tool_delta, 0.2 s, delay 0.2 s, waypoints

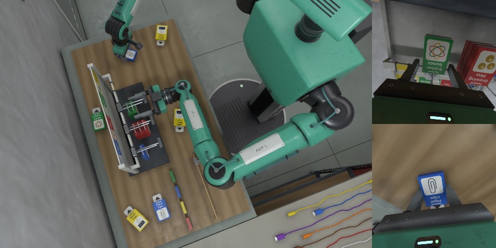R -267 1150 619, -1 100 0, -29 0 -96, 51. L -197 1027 316, -94 1 -34, 34 -3 -94, 68. Base. Camera 2051, 1 97 24, 100 -1 0

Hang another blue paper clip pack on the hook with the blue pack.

R505505483500500500497 L498500476500500500500 B500501500
